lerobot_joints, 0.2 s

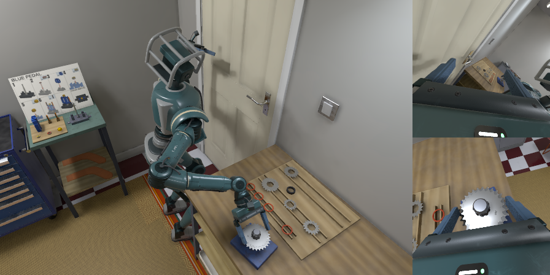R joints 83 129 -98 119 -139 64 82, 191 -694 98, 17 -69 -71, -97 -25 1, 104. L joints 21 49 56 129 -59 89 23, 286 310 409, 60 -80 -7, -71 -57 42, 110. Torso joints 322. Base. Camera -132 -1157 1063, 20 73 -66, 96 -27 -1
{"right_j1.pos": 83.3, "right_j2.pos": 129.0, "right_j3.pos": -97.8, "right_j4.pos": 119.3, "right_j5.pos": -139.0, "right_j6.pos": 64.0, "right_j7.pos": 82.0, "right_grip.pos": 95, "left_j1.pos": 21.4, "left_j2.pos": 49.3, "left_j3.pos": 55.7, "left_j4.pos": 129.0, "left_j5.pos": -58.6, "left_j6.pos": 88.6, "left_j7.pos": 23.2, "left_grip.pos": 100, "t1.pos": 322.3, "forward.pos": 0.0, "left.pos": 0.0, "turn_left.pos": 0.0}

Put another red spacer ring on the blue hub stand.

{"right_j1.pos": 83.3, "right_j2.pos": 129.1, "right_j3.pos": -97.5, "right_j4.pos": 119.4, "right_j5.pos": -138.7, "right_j6.pos": 64.1, "right_j7.pos": 81.8, "right_grip.pos": 100, "left_j1.pos": 21.4, "left_j2.pos": 49.3, "left_j3.pos": 55.7, "left_j4.pos": 129.0, "left_j5.pos": -58.6, "left_j6.pos": 88.6, "left_j7.pos": 23.2, "left_grip.pos": 100, "t1.pos": 322.3, "forward.pos": -0.1, "left.pos": 0.0, "turn_left.pos": 0.0}
